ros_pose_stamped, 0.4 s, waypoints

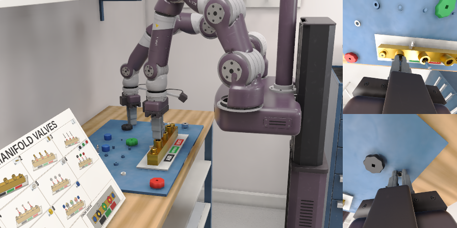R 551 -261 25, 0 0 -100, 66 -75 0, 15. L 342 72 101, 0 0 -100, -10 -99 0, 7. Base. Camera -32 1356 590, 23 -93 -30, -97 -24 -2
right_pose: {position: {x: 0.5512, y: -0.2612, z: 0.0247}, orientation: {x: -0.936, y: -0.352, z: -0.002, w: 0.000}}
right_gripper: {position: 0.0147}
left_pose: {position: {x: 0.3419, y: 0.0721, z: 0.1005}, orientation: {x: -0.999, y: 0.051, z: 0.001, w: 0.001}}
left_gripper: {position: 0.0074}
base: {forward: 0.0000, left: 0.0000, turn_left: 0.000}

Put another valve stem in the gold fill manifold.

right_pose: {position: {x: 0.5512, y: -0.2618, z: 0.0249}, orientation: {x: -0.933, y: -0.359, z: 0.000, w: 0.000}}
right_gripper: {position: 0.0108}
left_pose: {position: {x: 0.3420, y: 0.0726, z: 0.0967}, orientation: {x: -0.999, y: 0.046, z: -0.001, w: 0.001}}
left_gripper: {position: 0.0004}
base: {forward: 0.0002, left: 0.0003, turn_left: 0.000}
